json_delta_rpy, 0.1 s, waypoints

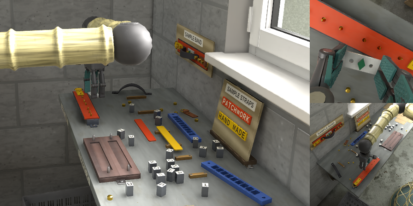R 622 95 72, -1 -1 -100, -3 100 -1, 62. Camera 88 -1552 612, 41 86 -32, 91 -42 4

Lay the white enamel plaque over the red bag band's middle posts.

{"arm": {"position": {"x": -29.2, "y": 7.2, "z": -1.7}, "rotation": {"roll": -0.2, "pitch": 0.2, "yaw": -9.0}, "grip": 0.52}}
